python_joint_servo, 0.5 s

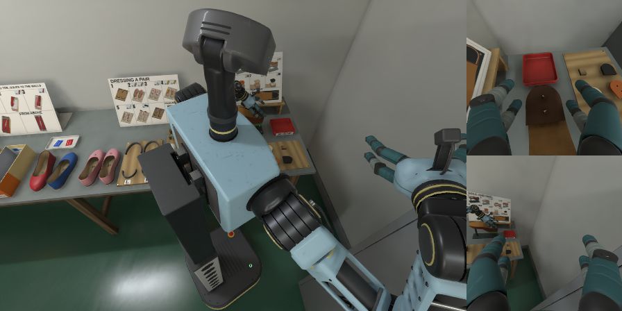R joints 27 60 58 140 112 -98 91, 297 -276 677, 80 53 -29, 60 -72 34, 112, tips 19 -66 131, 19 66 131, -19 66 131, -19 -66 131. L joints 9 46 -2 69 -93 55 -152, 552 437 162, 62 -40 -68, -54 -84 0, 92, tips 19 55 133, 19 -53 132, -19 -45 134, -19 45 133. Torso joints 866. Base. Camera -118 -312 975, 33 53 -78, 84 -54 0
right.servo_j([0.478, 1.040, 1.004, 2.443, 1.958, -1.704, 1.589])
right.gripper.move(0.112)
right.move_thumb(0.019, -0.066, 0.131)
right.move_index(0.019, 0.066, 0.131)
right.move_middle(-0.019, 0.066, 0.131)
right.move_ring(-0.019, -0.066, 0.131)
left.servo_j([0.162, 0.809, -0.032, 1.209, -1.623, 0.955, -2.656])
left.gripper.move(0.092)
left.move_thumb(0.019, 0.055, 0.133)
left.move_index(0.019, -0.053, 0.132)
left.move_middle(-0.019, -0.045, 0.134)
left.move_ring(-0.019, 0.045, 0.133)
torso.move(0.866)
base.move(0.000, 0.000, 0.000)

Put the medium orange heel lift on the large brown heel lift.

left.gripper.move(0.112)
left.move_thumb(0.019, 0.063, 0.131)
left.move_index(0.019, -0.063, 0.131)
left.move_middle(-0.019, -0.063, 0.131)
left.move_ring(-0.019, 0.063, 0.131)
